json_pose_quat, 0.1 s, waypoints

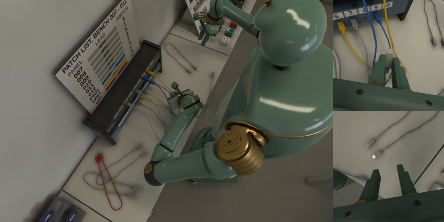R 375 -340 175, 17 18 -97, 70 -71 -1, 33. L 367 10 142, 58 -40 -70, -57 -82 0, 14. Base. Camera 165 437 998, 21 -35 -91, -88 -47 -2
{"right": {"position": [0.375, -0.340, 0.175], "rotation": [0.053, -0.918, -0.376, -0.113], "gripper": 0.033}, "left": {"position": [0.367, 0.010, 0.142], "rotation": [0.113, 0.881, -0.277, 0.367], "gripper": 0.014}, "base": [0.000, 0.000, 0.000]}

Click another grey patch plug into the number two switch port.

{"right": {"position": [0.375, -0.340, 0.174], "rotation": [0.052, -0.918, -0.376, -0.112]}, "left": {"position": [0.395, 0.063, 0.162], "rotation": [0.080, 0.901, -0.203, 0.375], "gripper": 0.000}}
